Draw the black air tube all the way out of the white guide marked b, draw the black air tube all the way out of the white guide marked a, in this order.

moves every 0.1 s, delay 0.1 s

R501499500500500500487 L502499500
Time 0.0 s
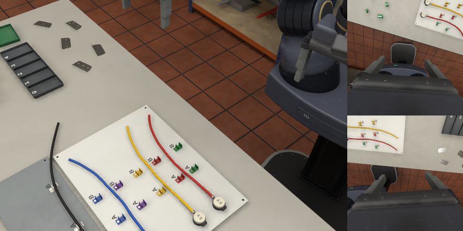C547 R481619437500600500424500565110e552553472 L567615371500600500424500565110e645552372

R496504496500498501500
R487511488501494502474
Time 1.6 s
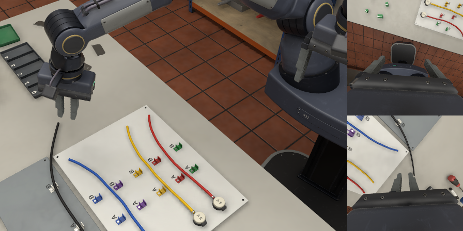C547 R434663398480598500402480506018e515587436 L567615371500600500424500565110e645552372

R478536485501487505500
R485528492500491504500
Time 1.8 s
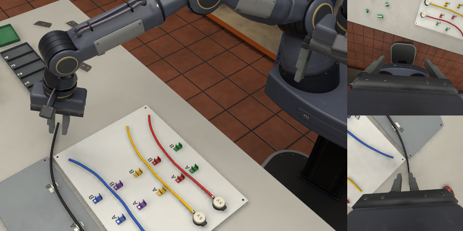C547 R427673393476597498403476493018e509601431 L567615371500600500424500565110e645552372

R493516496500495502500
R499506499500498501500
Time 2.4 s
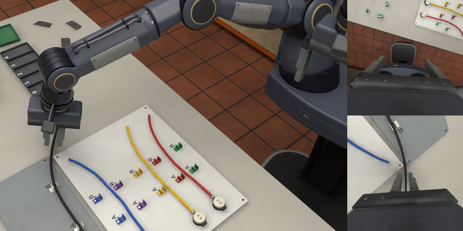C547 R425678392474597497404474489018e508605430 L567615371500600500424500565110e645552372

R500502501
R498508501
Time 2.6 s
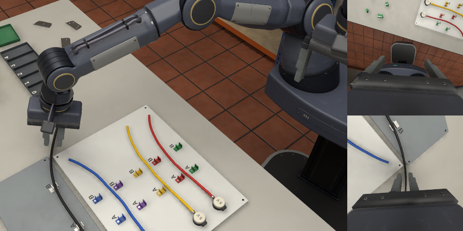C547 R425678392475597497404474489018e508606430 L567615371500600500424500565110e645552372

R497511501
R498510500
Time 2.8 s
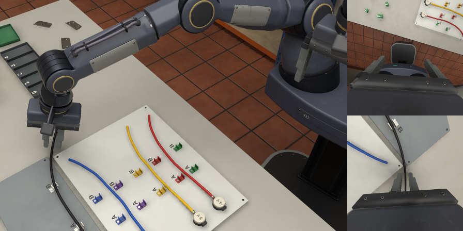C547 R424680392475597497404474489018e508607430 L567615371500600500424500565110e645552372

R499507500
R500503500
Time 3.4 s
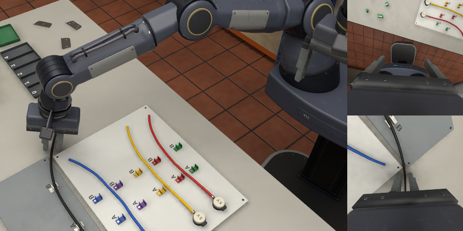C547 R423683392475597497404475489018e507611429 L567615371500600500424500565110e645552372

hold
hold
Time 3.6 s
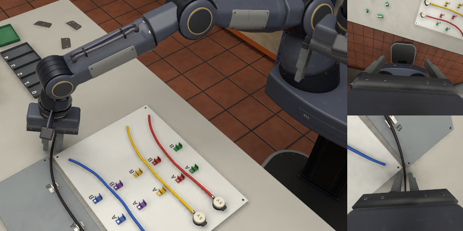C547 R423683392474597497404474489018e507611430 L567615371500600500424500565110e645552372

hold
hold
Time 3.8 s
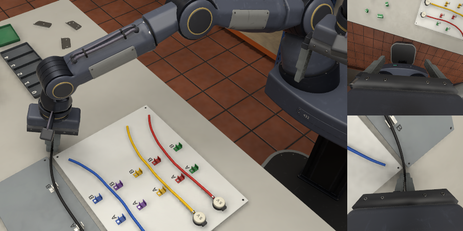C547 R423683392474597497404474489005e507611429 L567615371500600500424500565110e645552372

hold
R501492501499500502500
R501484501498501503500
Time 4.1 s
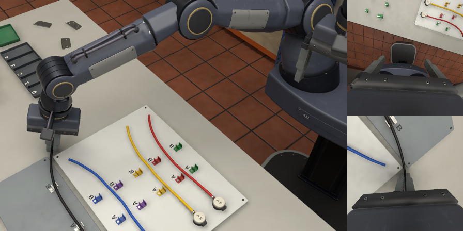C547 R423683392474597497404474489005e507609430 L567615371500600500424500565110e645552372

R502475500497501505500
R503470499495500506500
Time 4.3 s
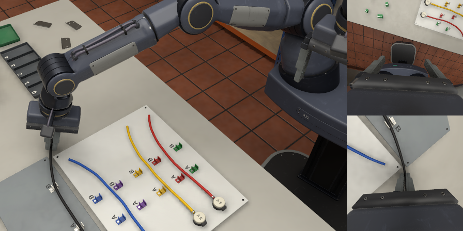C547 R423680392472596495405471490005e508604431 L567615371500600500424500565110e645552372

R504465497493500507500
R505464496491500507500
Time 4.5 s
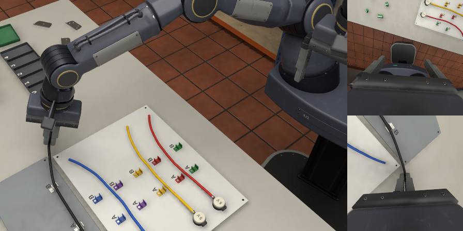C547 R423673392467594491406466491005e511596434 L567615371500600500424500565110e645552372

R505467494491501506500
R505471494491501505500
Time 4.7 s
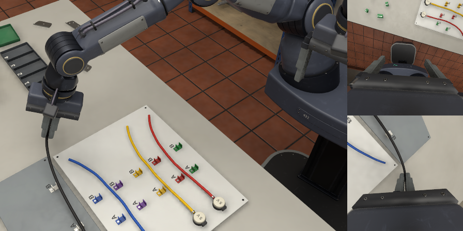C547 R424668391463592487408462493005e512592436 L567615371500600500424500565110e645552372

R504483496
R503493499498500501500
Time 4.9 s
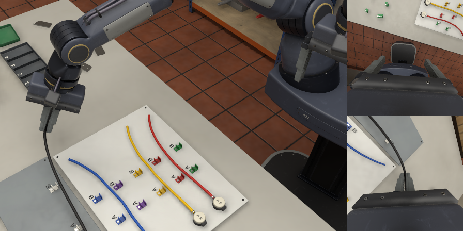C547 R425662390460590481409458497005e514587438 L567615371500600500424500565110e645552372

hold
hold
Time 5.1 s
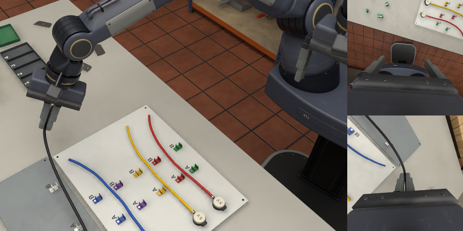C547 R425660390459589480409458497005e515586439 L567615371500600500424500565110e645552372

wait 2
R502498500
hold
R502498501
hold
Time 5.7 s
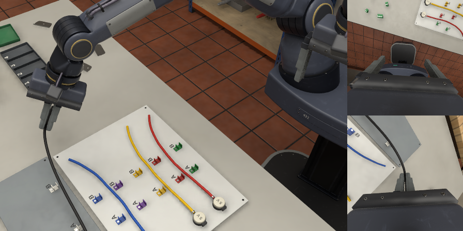C547 R425660389459589480409458497005e515585439 L567615371500600500424500565110e645552372

hold
hold
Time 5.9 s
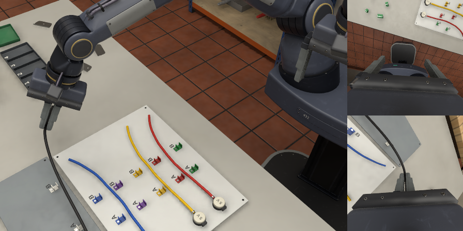C547 R425660390459589480409458497005e515585439 L567615371500600500424500565110e645552372

R491500493500502504500
R480502486500503508500
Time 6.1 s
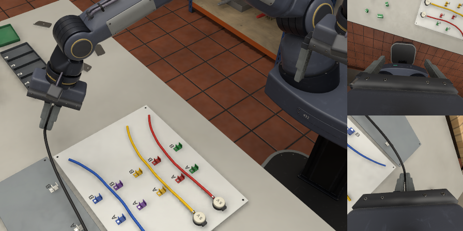C547 R424660389457588480410456498005e515586438 L567615371500600500424500565110e645552372

R471509479502504511500
R467516478504506514500
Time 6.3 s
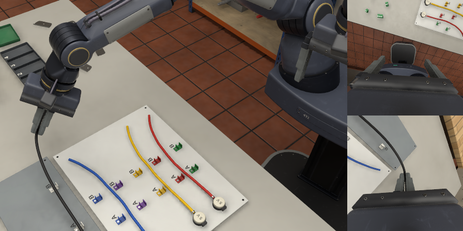C547 R418662385450585482414450500005e513592433 L567615371500600500424500565110e645552372

R469525478506505515500
R475530481507504515500
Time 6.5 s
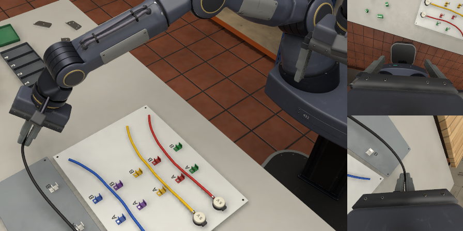C547 R412665381443581487418443502005e512597429 L567615371500600500424500565110e645552372

R484529487507502513500
R492523493506501510500
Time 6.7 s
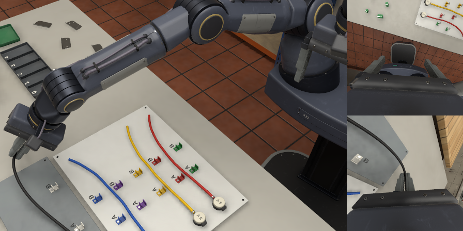C547 R407674377434575493425434500005e512612419 L567615371500600500424500565110e645552372

R498515498504501506500
R500509500502500503500
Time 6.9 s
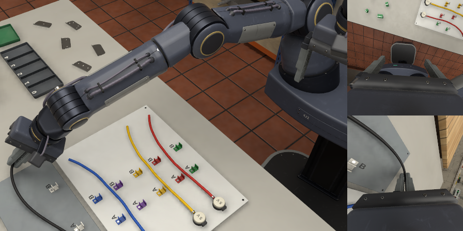C547 R406677376431572496428431498005e512614418 L567615371500600500424500565110e645552372

R501503501501500502500
hold
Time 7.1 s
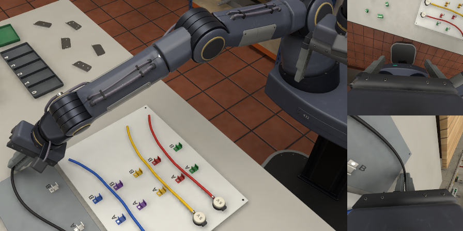C547 R405679376429571497429429497005e512616417 L567615371500600500424500565110e645552372

hold
hold
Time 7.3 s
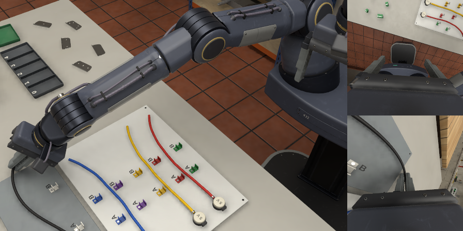C547 R406679376429571497429429497005e513616416 L567615371500600500424500565110e645552372

R502499500500500500510
R502499500500500500509
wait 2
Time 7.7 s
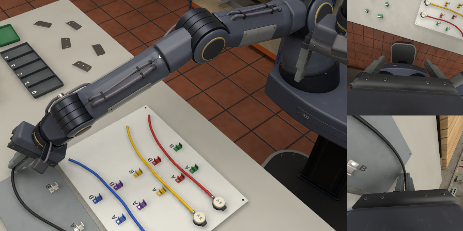C547 R406679376429571497429429497005e513616416 L567615371500600500424500565110e645552372

hold
hold
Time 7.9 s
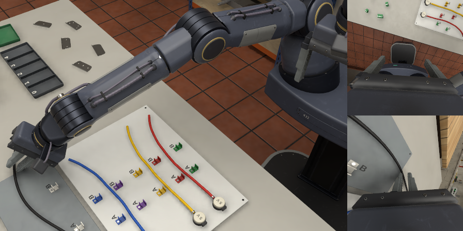C547 R406679376429571497429429497014e513616416 L567615371500600500424500565110e645552372

R504495501
R510488501
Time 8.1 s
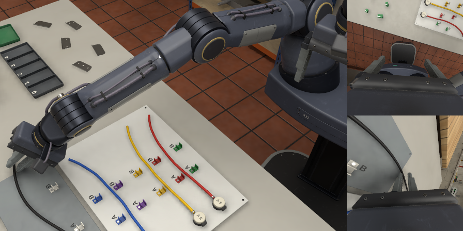C547 R406679376429571497429429497014e513616416 L567615371500600500424500565110e645552372

R517478501500500500522
R525469501
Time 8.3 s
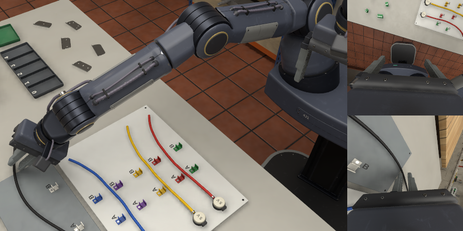C547 R409675376429571497429429497014e515608416 L567615371500600500424500565110e645552372

R531464501500500500540
R532462501501500500540
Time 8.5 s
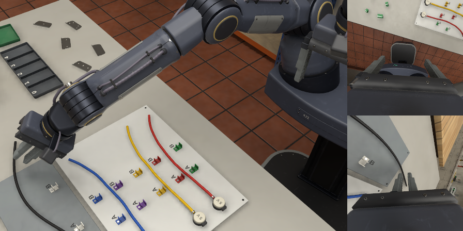C547 R413669376429571496429429497014e517603416 L567615371500600500424500565110e645552372

R528466501501500500540
R523473501500500499540
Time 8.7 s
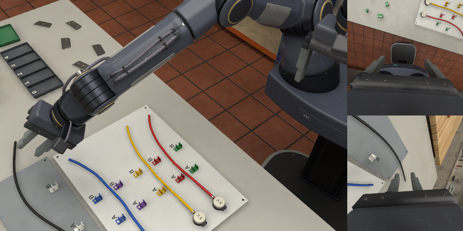C547 R421660376429570497430429497045e525589416 L567615371500600500424500565110e645552372

R515483502500501499539
R507491501
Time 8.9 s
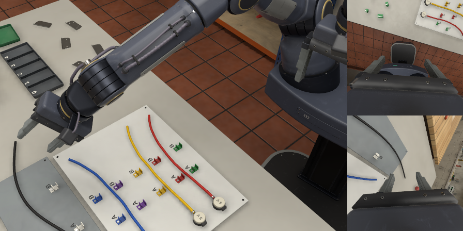C547 R425656377430571497429429497074e528585417 L567615371500600500424500565110e645552372

hold
hold
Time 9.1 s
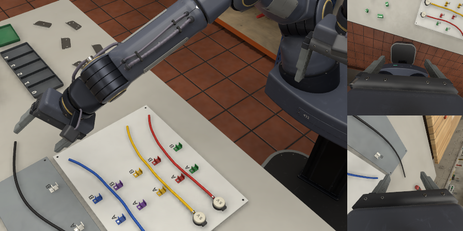C547 R425656377430571497429430497084e528585417 L567615371500600500424500565110e645552372

hold
hold
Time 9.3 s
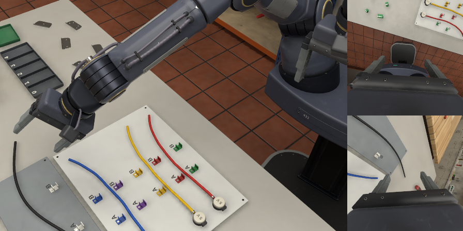C547 R425656377430571497429430497084e528585417 L567615371500600500424500565110e645552372

hold
hold
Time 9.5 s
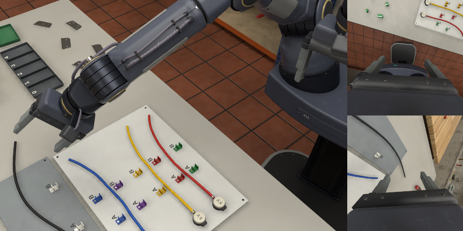C547 R425656377430571497429430497084e528585417 L567615371500600500424500565110e645552372

hold
hold
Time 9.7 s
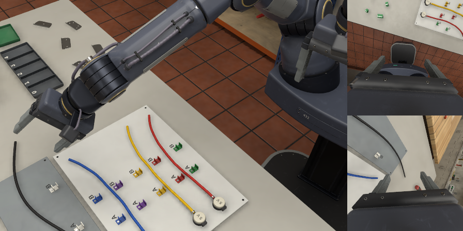C547 R425656377430571497429430497084e528585417 L567615371500600500424500565110e645552372

hold
hold
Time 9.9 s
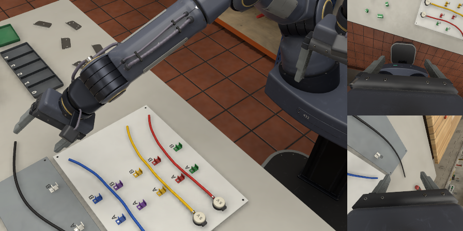C547 R425656377430571497429430497084e528585417 L567615371500600500424500565110e645552372

done
